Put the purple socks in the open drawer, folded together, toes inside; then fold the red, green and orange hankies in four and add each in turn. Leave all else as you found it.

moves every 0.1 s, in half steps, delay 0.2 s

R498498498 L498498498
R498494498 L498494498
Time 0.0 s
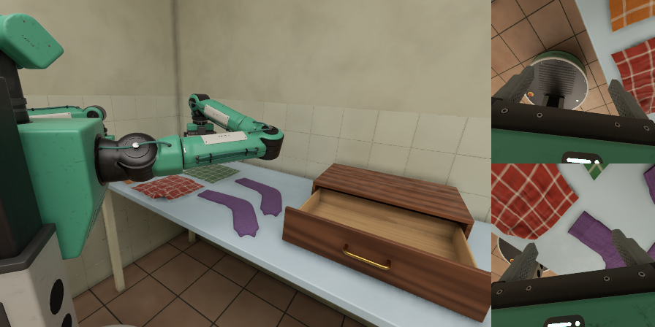C517 R454569500500600500594500533110e520541442 L349585486500600500594500533110e266539448

R498482498e500484502 L500484498e502486502
R500466496e500468500 L500468498e502470502
R500454496e500452500 L498454496e502456500
R498444496e498448502 L498444496e502452500
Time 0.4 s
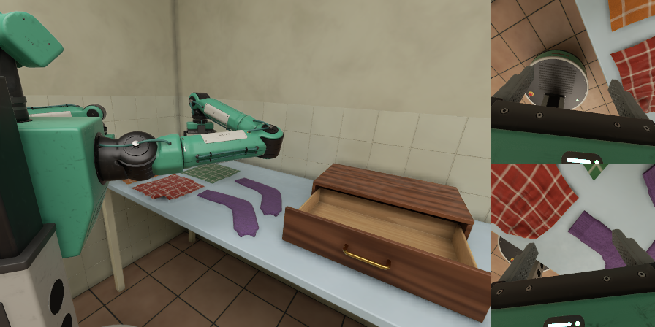C517 R454564500500600500594500533110e520538442 L349580486500600500594500533110e266535448

R498444498e498452504 L498446498e502454500
R498454498e498460504 L500456498e502462502
R500460498e500460502 L500460498e502464502
R500458498e500456502 L500456498e502460502
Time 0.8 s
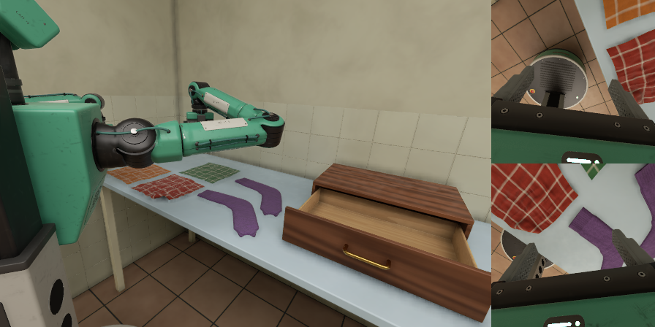C517 R454555500500600500594500533110e520528442 L349571486500600500594500533110e266526448

R498452496e500452502 L498452496e502454500
R498450496e498452502 L498452496e500454500
R498454496e498454502 L498456498e502458500
R498462498e500460502 L498462498e502466502
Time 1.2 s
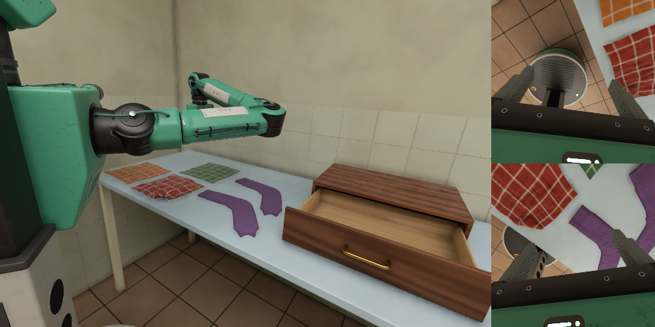C517 R454545500500600500594500533110e520519442 L349560486500600500594500533110e266516448

R498470498e500462500 L498470498e502468502
R500480498e500472500 L500480496e500476502
hold
R498498496
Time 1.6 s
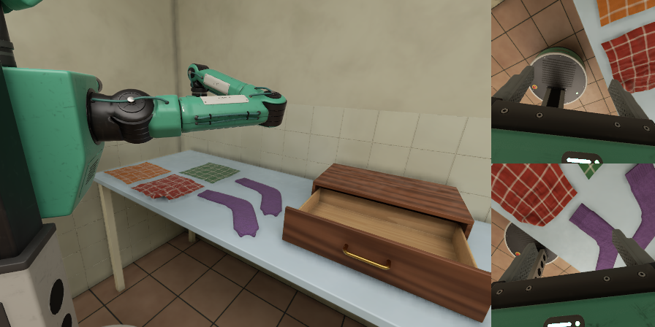C517 R454540500500600500594500533110e520512442 L349555486500600500594500533110e266509448

L498498498
hold
hold
B500500498
B501500492
